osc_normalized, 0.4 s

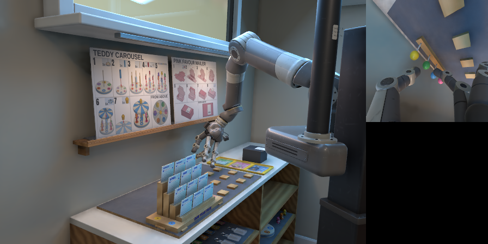R 732 172 112, 19 56 -80, -97 -5 -26, 31, tips 0 -28 176, 30 122 159, 0 26 178, -30 125 157. Base. Camera -671 697 478, 94 -30 -14, -30 -95 3

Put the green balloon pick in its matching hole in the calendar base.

[0.029, 0.033, -0.053, -0.015, -0.012, 0.020, 0.59, 0.000, 0.000, 0.000, 0.000, 0.000, 0.000, 0.000, 0.000, 0.000, 0.000, 0.000, 0.000, 0.000, 0.000, 0.000]
